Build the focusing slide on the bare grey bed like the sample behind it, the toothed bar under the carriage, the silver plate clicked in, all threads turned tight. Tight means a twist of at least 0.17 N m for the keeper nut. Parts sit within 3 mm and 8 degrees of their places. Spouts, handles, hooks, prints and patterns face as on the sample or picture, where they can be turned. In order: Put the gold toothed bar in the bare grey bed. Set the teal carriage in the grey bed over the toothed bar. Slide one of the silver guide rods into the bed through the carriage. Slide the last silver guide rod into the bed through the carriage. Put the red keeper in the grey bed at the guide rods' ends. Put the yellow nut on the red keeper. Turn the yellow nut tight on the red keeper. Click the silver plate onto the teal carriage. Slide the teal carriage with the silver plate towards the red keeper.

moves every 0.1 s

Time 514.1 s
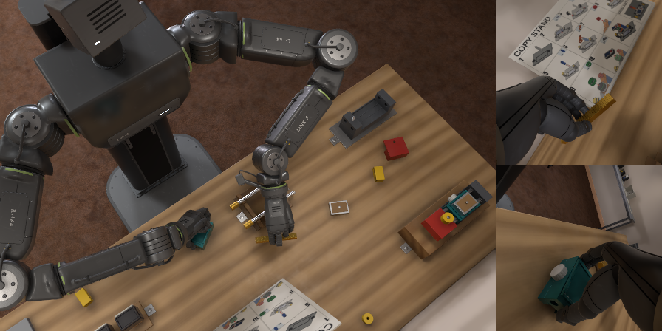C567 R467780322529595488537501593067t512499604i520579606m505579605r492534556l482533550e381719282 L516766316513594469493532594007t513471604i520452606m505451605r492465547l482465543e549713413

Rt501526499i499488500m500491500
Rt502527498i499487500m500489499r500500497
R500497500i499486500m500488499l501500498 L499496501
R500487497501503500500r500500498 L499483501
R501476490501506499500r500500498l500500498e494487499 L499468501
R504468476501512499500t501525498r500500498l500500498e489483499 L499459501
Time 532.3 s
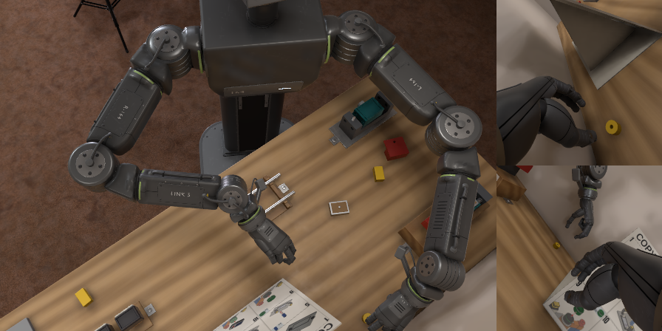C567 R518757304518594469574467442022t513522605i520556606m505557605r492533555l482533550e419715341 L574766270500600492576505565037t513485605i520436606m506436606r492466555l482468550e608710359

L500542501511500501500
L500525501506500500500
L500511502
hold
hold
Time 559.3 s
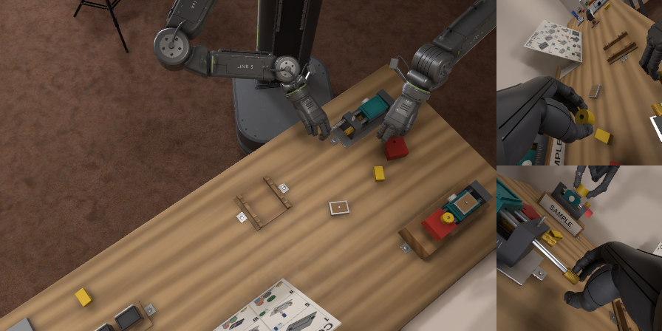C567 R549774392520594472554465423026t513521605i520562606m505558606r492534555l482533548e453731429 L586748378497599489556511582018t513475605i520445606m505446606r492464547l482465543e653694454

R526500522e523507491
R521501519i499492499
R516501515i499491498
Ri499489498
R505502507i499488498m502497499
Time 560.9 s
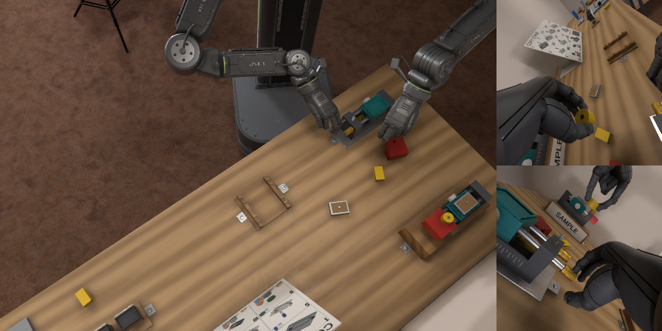C567 R556773396520594471554465424025t513521605i520561606m506556605r492534555l482533550e458733427 L587748378497599489556511582018t514476605i520445606m505446605r492464547l482465543e653693454

R507502510i498480494
R506502509i499479494
Ri499479493
R502503507i499479493m500501500
Ri498478493 Lt500487496
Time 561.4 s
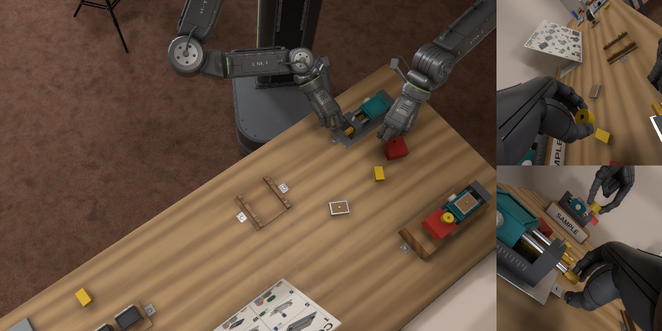C567 R558773397520594471553465423024t513521605i519560606m505556605r492534555l482533550e460734426 L586748378497599489556511582018t514476605i520445606m505446605r492464547l482465543e653693454

hold
R499503506i498478493
R492502500i499477492m501502500
R485502495i499477492e486492503
R488503497i498476492
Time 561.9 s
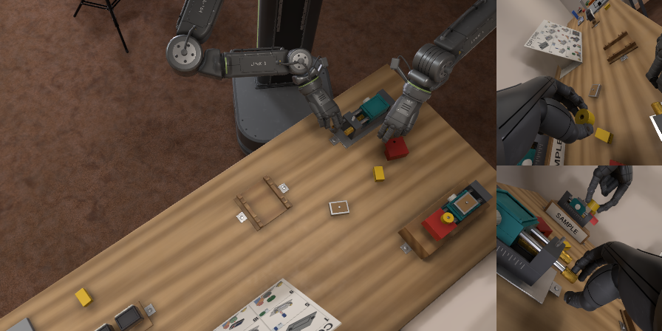C567 R556773396521594471554465424025t513521605i523559606m506558605r492534555l482533550e458733427 L587748378497599489556511582018t513476605i520445606m505446605r492464547l482465543e654693454

R496503502m500499500
R502504507i494476491
R504504509
R505504510i494476491
R506503511
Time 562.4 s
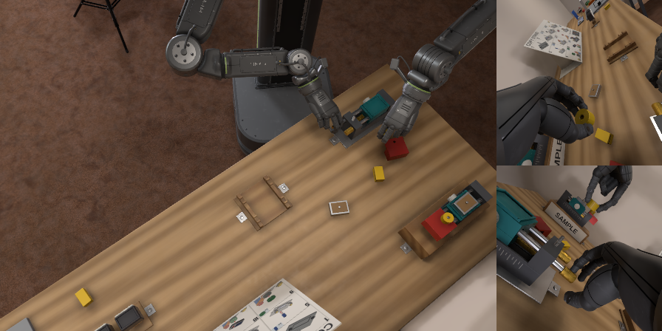C567 R557773396521593471553464423024t513521605i523558605m506557605r492534555l482533550e459733426 L587749378497599489556511582018t513476605i520445606m505446605r492464547l482465543e653694454

R505503511i494476491
hold
Ri497475490
R501504507
hold
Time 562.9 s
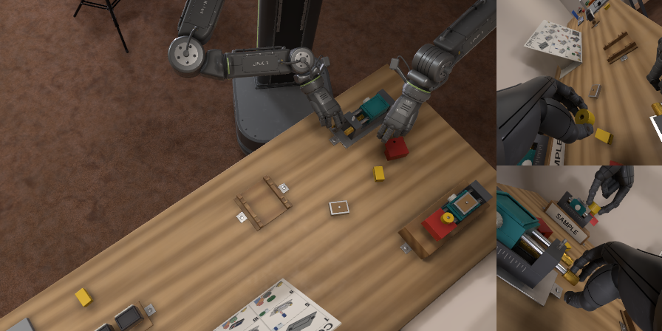C567 R558772397521593471553464423024t513521605i526557605m505557605r492534555l482533550e460734426 L587748378497599489556511582018t513476605i520445606m505446605r492464547l482465543e653694454

R501504507i491475490
R500503505
R500502500t500501500i490486496
R501501497t500505499i492495499m500498499r500500499
R503500495t500502500i494498500m500499500r499500500
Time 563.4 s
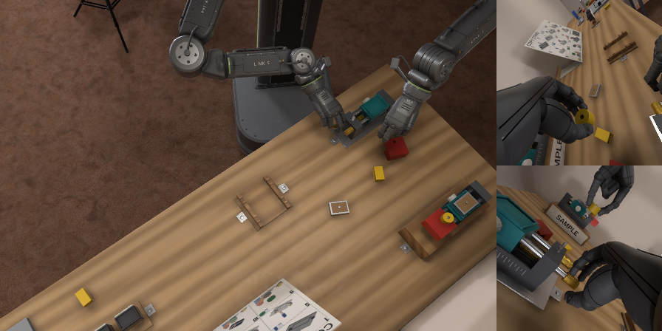C567 R559772397521594472554465423020t513522604i521554605m506557605r492534555l482533550e461734426 L587748378497599489556511582018t513476605i520445606m505446605r492464547l482465543e654694455

R505500496i497499500
R506500498r500500501
R505500500
Ri500502501
Ri501503501
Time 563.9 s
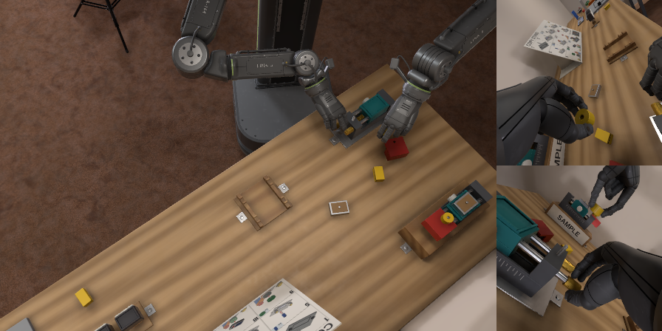C567 R561772395520594472554466423019t513523605i518553605m506556605r492534556l482532550e463733425 L587748378497599489556511582018t513476605i520445606m505446605r492464547l482465543e653694454

hold
Ri501501500
Rt500503500i501497500m500497500
R500499502t500505500i500495500m500495500
Rt500505500i500495500m500495500
Rt500505500i500494500m500495500
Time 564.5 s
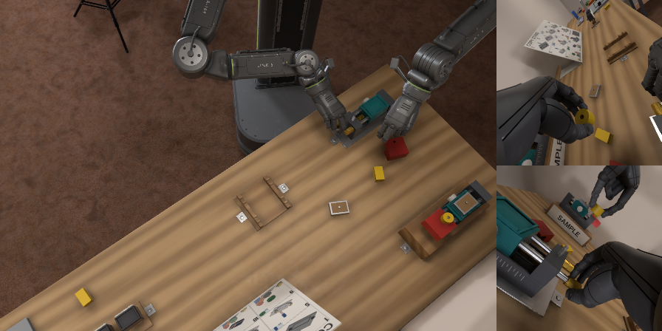C567 R561772396520594472554466423013t513526605i520552606m506552605r492534556l482532550e463733425 L587748378497599489556511582018t513476605i520445606m505446605r492464547l482465543e653694454

Rt500500499i500498500m500495500
Rt500504499i500498499m500499499 Lt499487497i500508498
Rt501510497i499496498m499498498r500500498l500501499
Rt501514496i499495498m499497498l501500498
Rr500500497 Lt501486496i498506498m500505498
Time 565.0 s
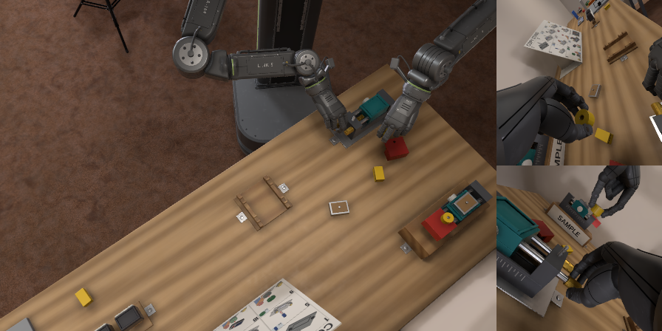C567 R561772396520594472554466423011t513527605i520550605m505551605r492534554l482533549e463734425 L587748378497599489556511582017t511476605i521446605m505446605r492464547l482465543e653694454

Rm500495498l501500498
Rt501511497r500500498l500500498
R498500500r500500498l500500498
R497500499r500500498l500500498
R495499498 Lt503487496i499508498
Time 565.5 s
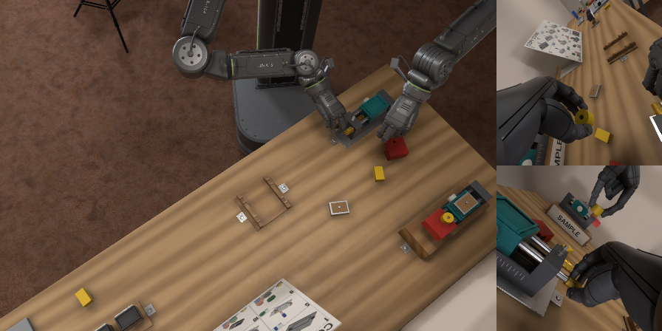C567 R561772395520594472554466423011t513528605i520551605m505551605r492533551l483533546e463733425 L587748378497599489556511582018t511475605i520445605m505446605r492464547l482465543e653694454

R495499497i499494498r500500498l500500498
R496499498
hold
Rr500501498l500501499
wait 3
R500500503r499501499l500501499
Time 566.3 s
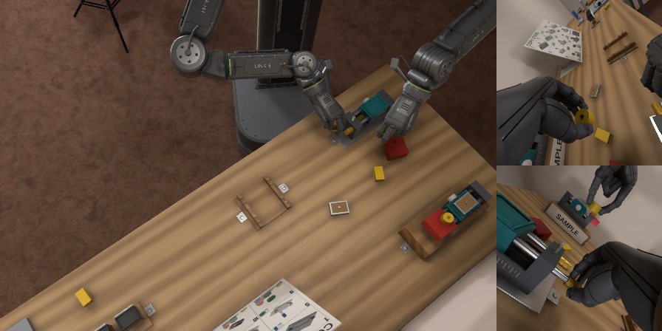C567 R560772394520594472554466423011t513527605i520550605m505551605r492534548l482534544e462733425 L587748378497599489556511582017t513475605i520445605m505446605r492464547l482465543e653694454

R502500504
R504499505
R505499505
R505499505e506499497
R505500506e506499497
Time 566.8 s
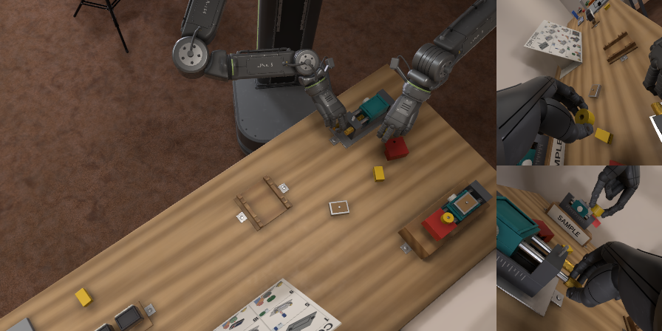C567 R561772396520594472554466423011t513527605i520550605m505551605r491535547l482535543e463734425 L587748378497599489556511582017t513475605i520445605m505446605r492464547l482465543e653694454

R505499505
R503499504
hold
hold
hold
R502499503
